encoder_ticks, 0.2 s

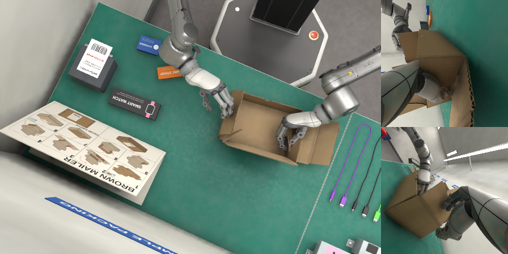R joints 1 30 -19 116 86 -36 -83, 540 -112 108, 61 48 -63, 2 79 62, 54, tips 13 15 134, 24 83 135, 7 87 135, -11 87 131. L joints 1 29 -38 111 17 -33 -59, 557 136 23, 79 6 -61, -6 100 1, 0, tips 18 -45 133, 23 -59 135, 5 -57 134, -12 -55 130. Torso joints 825. Base. Camera 788 -110 1414, -13 -5 -99, -34 94 0
2054,2394,1829,3371,3024,1633,1104,54,13,15,134,24,83,135,7,87,135,-11,87,131,2065,2375,1611,3309,2246,1675,1378,0,18,-45,133,23,-59,135,5,-57,134,-12,-55,130,825,0,0,2048

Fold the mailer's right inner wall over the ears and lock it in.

2060,2359,1813,3341,3050,1645,1045,56,13,15,134,25,88,136,6,87,135,-11,87,131,2048,2366,1610,3283,2231,1728,1356,0,23,-81,113,21,-36,124,6,-47,129,-11,-51,129,824,0,0,2048
